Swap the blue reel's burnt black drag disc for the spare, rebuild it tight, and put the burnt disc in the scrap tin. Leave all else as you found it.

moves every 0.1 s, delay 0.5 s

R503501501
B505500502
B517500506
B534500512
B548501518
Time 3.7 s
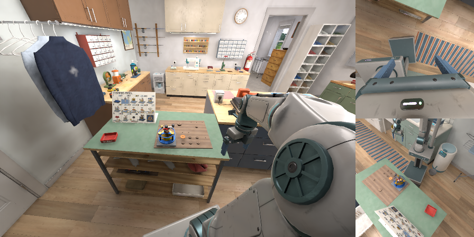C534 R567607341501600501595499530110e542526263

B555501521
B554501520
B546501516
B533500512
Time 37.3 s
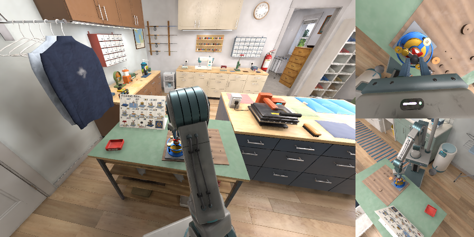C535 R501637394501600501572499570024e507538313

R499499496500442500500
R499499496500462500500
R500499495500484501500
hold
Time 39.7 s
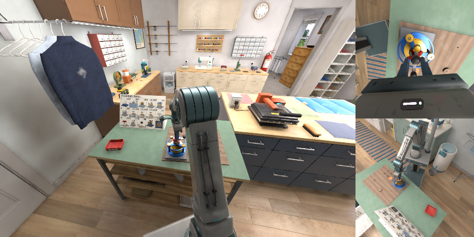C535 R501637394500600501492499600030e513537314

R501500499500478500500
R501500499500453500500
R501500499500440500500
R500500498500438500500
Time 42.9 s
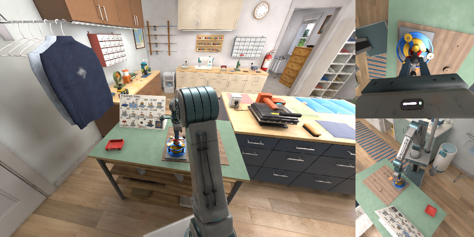C535 R501637394501600500473500596023e514537314

R501500498500500500500
hold
hold
hold
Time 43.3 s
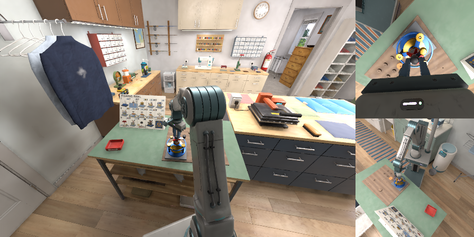C535 R501638394501600501427500568023e517537315

R501500499500500500500
hold
hold
hold
R501500498500505500515
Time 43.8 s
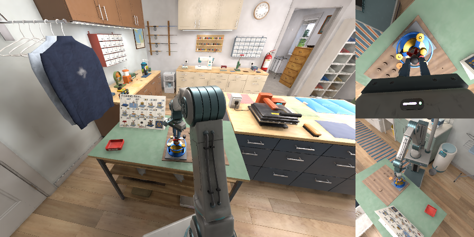C535 R501638395501600501426500567023e517537315

R501500497500525501507
R500500496500547501500
R500500497500559500500
R500501498500562500500
R501501499500562500500
R502501499500562500500
R501501499499562500500
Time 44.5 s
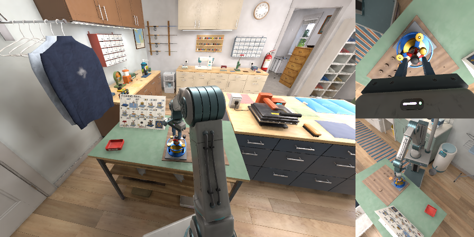C535 R501637394501600501435500576036e517537315

R501501498499558500500
R501501499500537500500
R501500499501511500470
R501500499500479500500
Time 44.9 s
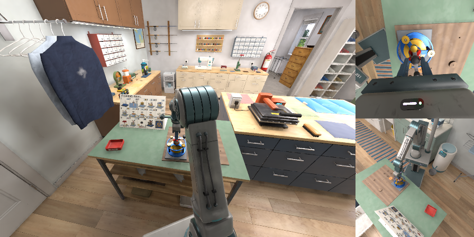C535 R501637394500600501514499599030e512537314

R501500499500454500500e503505510
R501500499500440500500
R500500498500438500500
R500499498500438501500
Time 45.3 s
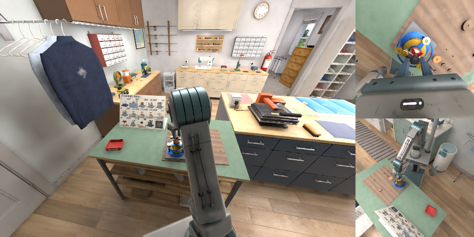C535 R501638394501600500578499563030e508538313

R500499497500438501500
R500499497500438500500
R500499497500442500500
R500499496500462500500
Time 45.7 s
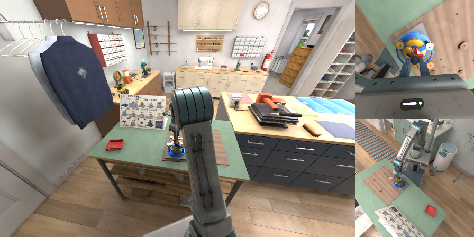C535 R501637394501600501547499588022e510537314

R501499496500488501515
R501499496500521501508
R501499496499547500500
R500500498499560500500
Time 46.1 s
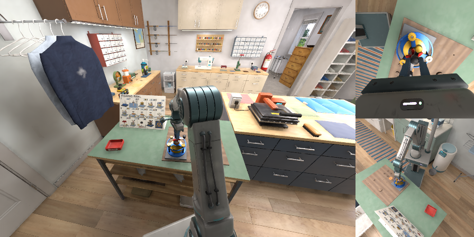C535 R501638394501600501453500588022e516537314

R501502500500562500500e482506507
R501501499500562500500
R500501498500562500500
R501501499500562500500
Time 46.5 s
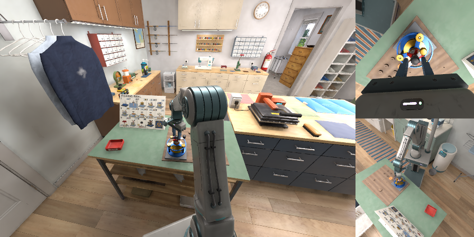C535 R501637394500600501435500576030e517537315

R502501499500558500500
R501500499500537500500
R501501499500511500470
R501501499500478500500
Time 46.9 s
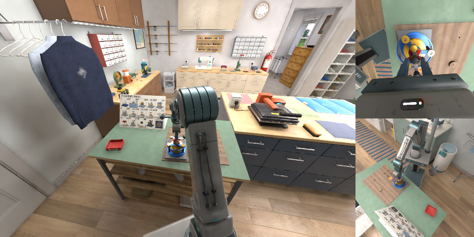C535 R501637394500600501514499599030e512537314

R501500499500454500500
R501500499500441500500
R501500498500438500500
R500500498500438500500e506505511
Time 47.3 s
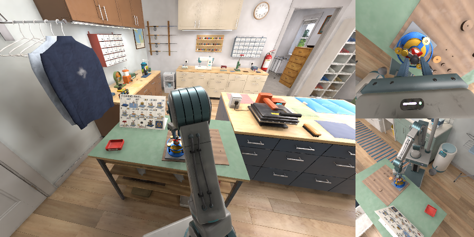C535 R501637394500600501578499563030e508537313

R500500497500438500500
R500500497500438500500
R500500497500442500500
R501500496500462500500
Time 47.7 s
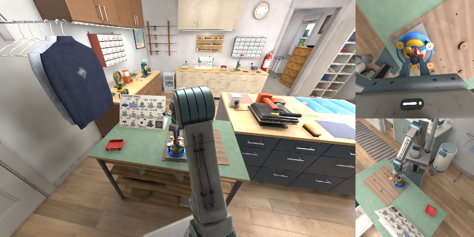C535 R501637394500600501547499588023e511537314

R501500496
R501500496500497500500
hold
hold
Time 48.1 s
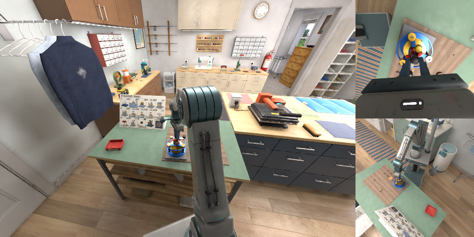C535 R501637394500600501453500588023e515537314

R501500498500500500500
hold
hold
hold
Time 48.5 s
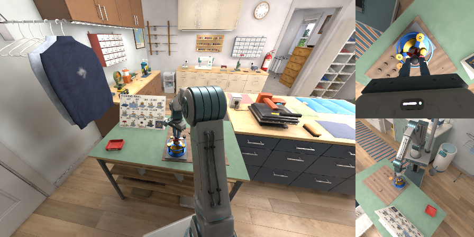C535 R501638394501600501426500567023e517537315

R501500498500500500500
hold
hold
hold
R501500498500505500515
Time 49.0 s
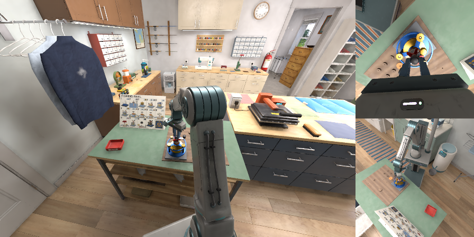C535 R501637394501600501426500567023e517537315

R501500497500526501507
R501500496500548501500
R500500497500560500500
R500500499500562500500
R501501499500562500500
R502501499499562500500
R501501499499561500500
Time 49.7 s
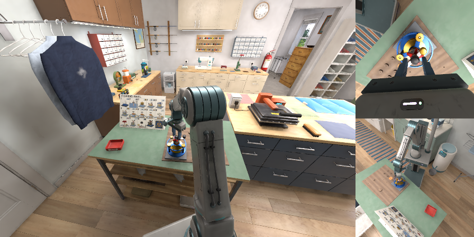C535 R501637394501600501429500570038e517537315

R500501499500557500500
R501501499500538500500
R501501499500512500470
R501500499500479500500
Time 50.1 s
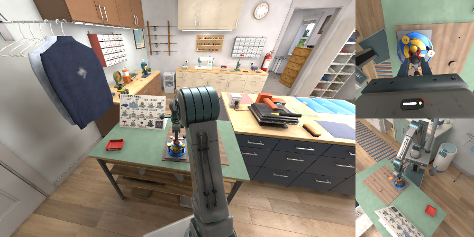C535 R501637394500600501515499599030e513537314

R501500499500453500500e503505510
R501500499500440500500
R500500499501438500500
R500500498501438501500
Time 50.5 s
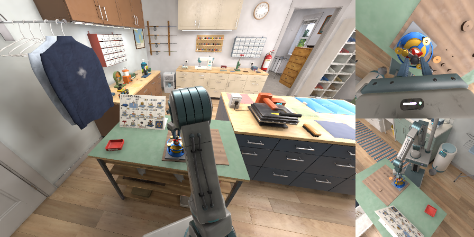C535 R501637394500600501576499565030e509537313

R500499498500438500500
R500497497500438500500
R500495497500442500500
R500495496500462501500
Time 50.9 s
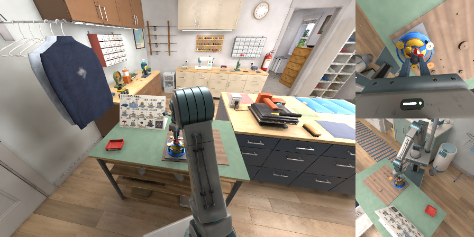C535 R501637394501600500537500593024e511537314

hold
R500495496500497501500
hold
hold
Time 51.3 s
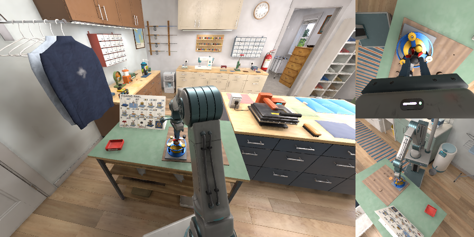C535 R501637394501600500463500593024e516537315

R500496496500525500515
R501497496500549500507
R501498497500562501500
R501502499500563501500
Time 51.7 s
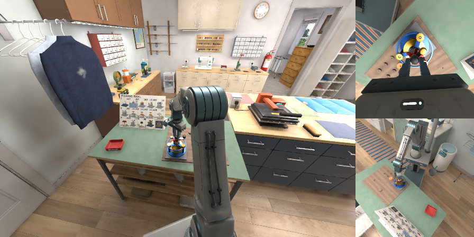C535 R501637394501600501426500567024e518537315

R501503500499562500500e481507507
R502503500499562500500
R501502499500562500500
R501502498500558500500
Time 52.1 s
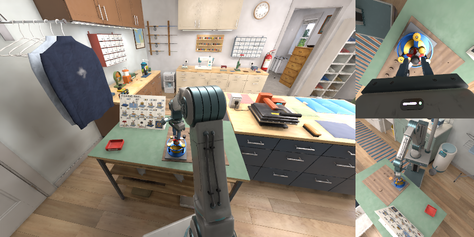C535 R501637394501600501451500587031e516537314

R501501498500538500500
R502501500500511500470
R502500500500478500500
R501500499500453500500
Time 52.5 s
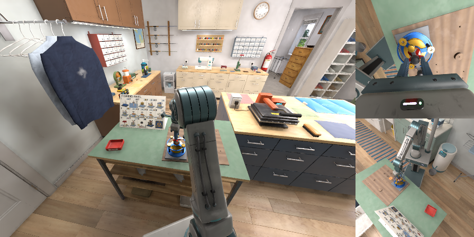C535 R501637394500600500536500593031e511537314

R501500499500441500500
R501500498500438500500
R501500498500438500500
R500499498500438500500
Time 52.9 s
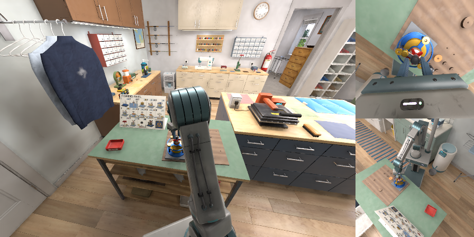C535 R501637394500600501579499561031e508537313

R500497497500438500500
R501496497500442501500e506504508
R501497497500463501500e502504508
R501498497500485500500
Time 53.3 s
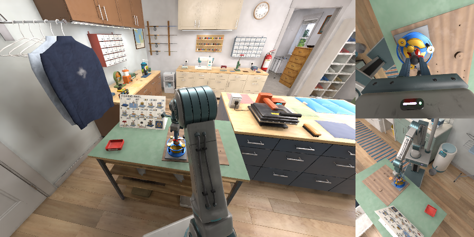C535 R501638394500600500527500596024e513537314

hold
hold
R500495498
R502489498
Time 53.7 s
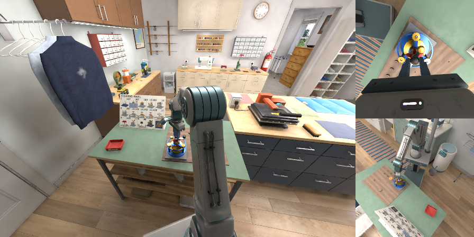C535 R501637394500600501436500577024e517537314

R513483499500504500500
R527483499500508500500
R541488501500513501500
R551496501500516501500
